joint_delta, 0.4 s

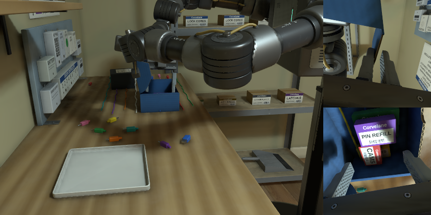R joints 102 8 -110 87 -56 13 74, 555 4 75, 3 28 -96, -99 -15 -7, 88. L joints 75 35 -74 85 -19 28 61, 645 33 243, 16 -98 -9, 97 14 19, 13. Torso joints 706. Base. Camera 489 1053 371, 6 -94 -33, -100 -5 -2

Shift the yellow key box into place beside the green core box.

R454474485460520471481500 L500500500499500500500499 B500500500
